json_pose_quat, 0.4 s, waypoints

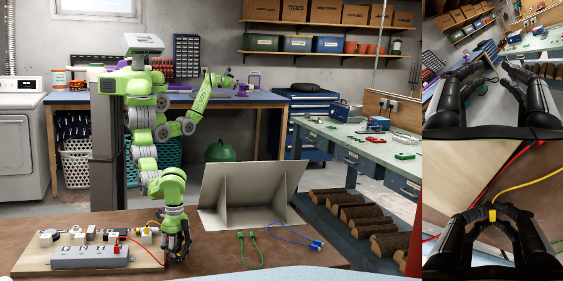R 296 -672 26, 7 -6 -100, 63 77 0, 0, tips 19 -7 146, 18 7 146, -18 7 147, -18 -8 146. L 496 640 458, 54 83 -10, 71 -52 -48, 29, tips 18 23 147, 18 -23 146, -18 -23 146, -18 23 146. Base. Camera 414 -1797 726, -2 97 -26, 100 3 4
{"right": {"position": [0.296, -0.672, 0.026], "rotation": [0.043, 0.336, 0.941, -0.015], "gripper": 0.000, "thumb": [0.019, -0.007, 0.146], "index": [0.018, 0.007, 0.146], "middle": [-0.018, 0.007, 0.147], "ring": [-0.018, -0.008, 0.146]}, "left": {"position": [0.496, 0.640, 0.458], "rotation": [0.456, -0.719, -0.182, -0.491], "gripper": 0.029, "thumb": [0.018, 0.023, 0.147], "index": [0.018, -0.023, 0.146], "middle": [-0.018, -0.023, 0.146], "ring": [-0.018, 0.023, 0.146]}, "base": [0.000, 0.000, 0.000]}

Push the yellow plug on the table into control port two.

{"right": {"position": [0.296, -0.672, 0.056], "thumb": [0.018, 0.023, 0.125], "index": [0.018, -0.035, 0.113], "middle": [-0.018, -0.037, 0.112], "ring": [-0.018, 0.034, 0.114]}}
